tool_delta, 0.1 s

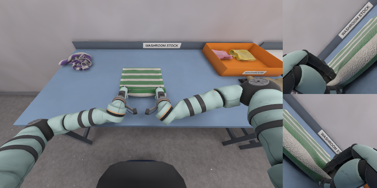R 94 455 345, 1 85 53, 2 -53 85, 6, tips 13 29 104, 18 48 105, 3 48 105. L -89 455 349, 1 85 53, -1 53 -85, 11, tips 13 -26 105, 18 -48 105, 3 -51 105. Base. Head 0 40. Camera 1278, 0 80 60, 100 0 0

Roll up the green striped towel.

R500503500505500500501t500500500i500501500m500500500 L500497500495500500498t500498500i500501500m500501500 B500500500
